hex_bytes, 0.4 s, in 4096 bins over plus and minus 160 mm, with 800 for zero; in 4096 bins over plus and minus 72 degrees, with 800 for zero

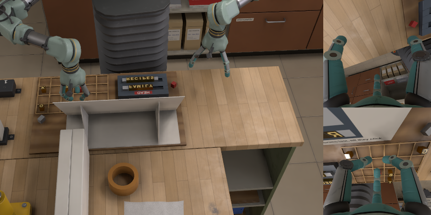R -290 1286 1068, 0 100 0, -87 0 49, 30, tips 0 -23 146, 20 11 147, -20 12 147. L 224 1224 1195, 0 100 0, -98 0 -19, 142, tips 0 82 147, 71 -41 147, -71 -41 147. Base. Camera 2214, 2 78 62, 100 -2 0

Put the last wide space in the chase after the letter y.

BF8A4B85080C809A36C9D8008008008008008008008008007FF8057FE800800800000800800800800800800800800800800800800
